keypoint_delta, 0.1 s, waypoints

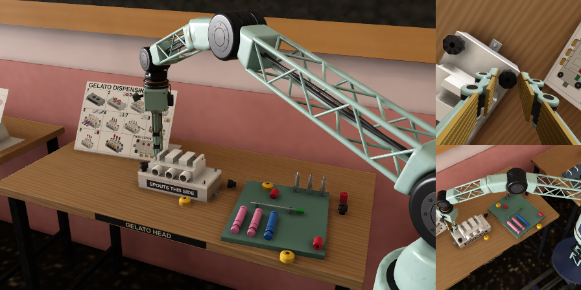R -213 653 1469, -1 100 0, -7 0 100, 36. Base. Camera 765, 1 40 92, 100 -2 0

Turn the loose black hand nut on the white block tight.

R500500500500500512501500486 B501500500
